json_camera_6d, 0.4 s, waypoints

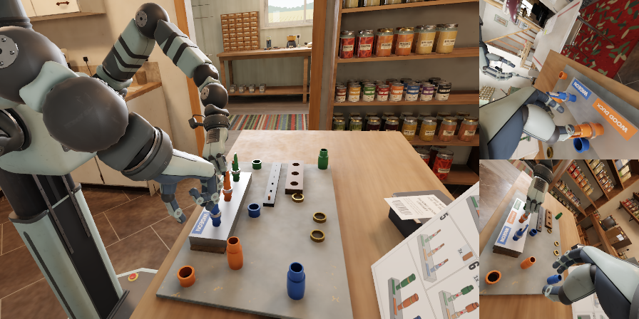R -69 74 398, 6 88 47, 74 -36 57, 31, tips 12 18 104, 20 61 105, 5 62 105, -9 34 55. L -48 41 669, 28 88 39, 22 -46 86, 15, tips 11 -20 104, 13 -59 106, 6 -36 62, -8 -34 55. Base. Camera 460, -8 -89 -45
{"right": {"position": [-0.069, 0.074, 0.398], "rotation": [-0.667, -0.310, 0.677, 0.742, -0.356, 0.568], "gripper": 0.031, "thumb": [0.012, 0.018, 0.104], "index": [0.020, 0.061, 0.105], "middle": [0.005, 0.062, 0.105], "ring": [-0.009, 0.034, 0.055]}, "left": {"position": [-0.048, 0.041, 0.669], "rotation": [-0.933, 0.156, 0.325, 0.223, -0.458, 0.861], "gripper": 0.015, "thumb": [0.011, -0.020, 0.104], "index": [0.013, -0.059, 0.106], "middle": [0.006, -0.036, 0.062], "ring": [-0.008, -0.034, 0.055]}, "base": [0.000, 0.000, 0.000]}

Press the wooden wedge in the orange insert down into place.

{"right": {"position": [-0.068, 0.075, 0.398], "rotation": [-0.667, -0.311, 0.677, 0.742, -0.355, 0.568], "gripper": 0.031, "thumb": [0.012, 0.017, 0.104], "index": [0.020, 0.061, 0.105], "middle": [0.005, 0.062, 0.105], "ring": [-0.009, 0.034, 0.056]}, "left": {"position": [-0.047, 0.052, 0.676], "rotation": [-0.934, 0.151, 0.323, 0.224, -0.457, 0.861], "gripper": 0.015, "thumb": [0.012, -0.019, 0.105], "index": [0.013, -0.059, 0.106], "middle": [0.006, -0.037, 0.062], "ring": [-0.008, -0.034, 0.055]}, "base": [0.001, 0.000, 0.000]}
